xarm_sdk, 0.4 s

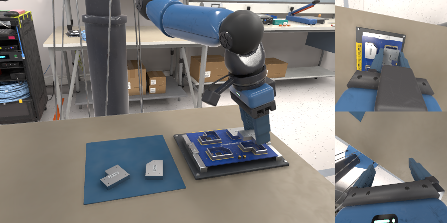R 521 68 1083, 5 4 -100, 99 -14 5, 94. L 353 626 920, -17 28 -94, 87 50 -1, 42. Base. Camera 874 574 1203, -86 -25 -44, -29 96 3
right.set_servo_cartesian([521.2, 68.0, 1083.2, 177.3, -2.7, 82.2])
right.set_gripper_position(850)
left.set_servo_cartesian([353.3, 625.7, 920.3, -179.6, -19.2, 119.7])
left.set_gripper_position(377)
base.move(0.0, 0.0, 0.0)

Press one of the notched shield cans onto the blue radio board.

right.set_servo_cartesian([521.0, 67.4, 1083.3, 177.3, -2.7, 82.2])
left.set_servo_cartesian([351.2, 630.6, 915.9, -179.8, -19.4, 121.1])
left.set_gripper_position(260)
base.move(0.0, 0.1, 0.0)
